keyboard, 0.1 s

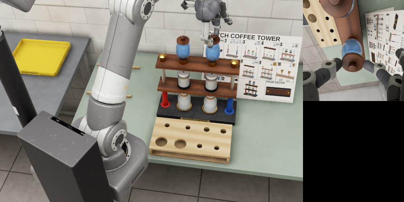R 167 1015 1249, 17 98 -5, 43 -3 90, 43, tips 0 -36 175, 30 95 176, 0 30 177, -30 102 174. Base. Camera 1451, -5 74 68, 100 7 0

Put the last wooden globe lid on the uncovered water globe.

> f3 x15
